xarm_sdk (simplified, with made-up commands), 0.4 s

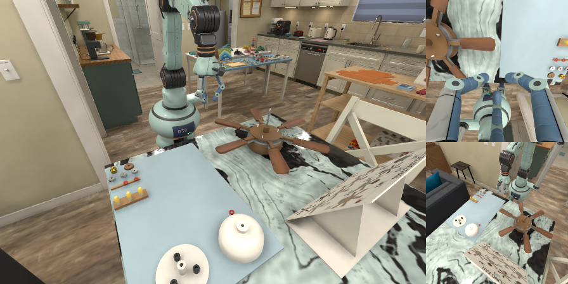R 435 -35 299, 1 1 -100, -48 -88 -2, 35, tips 0 -25 147, 22 13 146, -22 13 146. Base. Camera 1038 -375 574, -70 42 -57, 52 86 0
arm.set_servo_cartesian([435.1, -35.4, 298.8, -179.0, -0.4, -28.6])
arm.set_gripper_position(207)
arm.move_thumb(0.0, -25.1, 146.8)
arm.move_index(22.0, 12.6, 146.3)
arm.move_middle(-22.1, 12.6, 146.4)
base.move(0.0, 0.0, 0.0)

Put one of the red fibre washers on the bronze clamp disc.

arm.set_servo_cartesian([414.2, -146.1, 317.5, -179.4, 0.0, -48.8])
arm.set_gripper_position(209)
arm.move_thumb(0.0, -24.9, 146.7)
arm.move_index(22.1, 12.2, 146.1)
arm.move_middle(-22.1, 12.6, 146.0)
base.move(0.0, -0.3, 0.0)
